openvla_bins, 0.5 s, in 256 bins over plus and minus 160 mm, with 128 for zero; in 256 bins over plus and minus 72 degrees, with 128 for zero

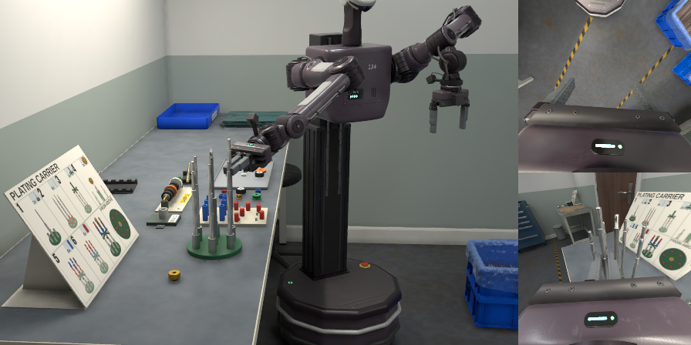R -74 -8 1618, -51 44 -74, -85 -14 51, 10. L 606 -146 1993, 1 96 28, 91 -13 40, 110. Base. Camera 659, -1 -96 -28

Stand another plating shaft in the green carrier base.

129 138 131 128 128 128 0 128 128 128 128 128 128 255 128 128 128
